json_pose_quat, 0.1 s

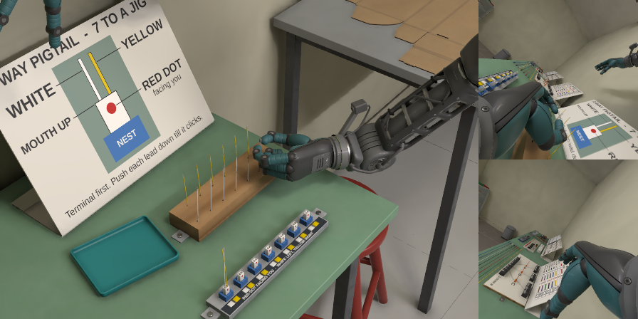R 517 -79 404, 40 7 -91, 90 15 41, 96, tips 15 -12 123, 21 106 124, 4 106 125, -13 107 122. L 169 10 98, 50 -87 0, -86 -49 -13, 6, tips 18 -32 106, 18 -63 108, 6 -43 74, -10 -40 66. Base. Camera 830 818 941, -47 -61 -64, -79 62 -1
{"right": {"position": [0.517, -0.079, 0.404], "rotation": [0.134, 0.629, 0.748, 0.163], "gripper": 0.096, "thumb": [0.015, -0.012, 0.123], "index": [0.021, 0.106, 0.124], "middle": [0.004, 0.106, 0.125], "ring": [-0.013, 0.107, 0.122]}, "left": {"position": [0.169, 0.010, 0.098], "rotation": [0.315, 0.587, -0.393, 0.634], "gripper": 0.006, "thumb": [0.018, -0.032, 0.106], "index": [0.018, -0.063, 0.108], "middle": [0.006, -0.043, 0.074], "ring": [-0.010, -0.040, 0.066]}, "base": [0.000, 0.000, 0.000]}

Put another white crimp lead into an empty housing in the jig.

{"left": {"gripper": 0.005, "thumb": [0.018, -0.034, 0.106], "index": [0.018, -0.060, 0.108], "middle": [0.006, -0.044, 0.074]}}
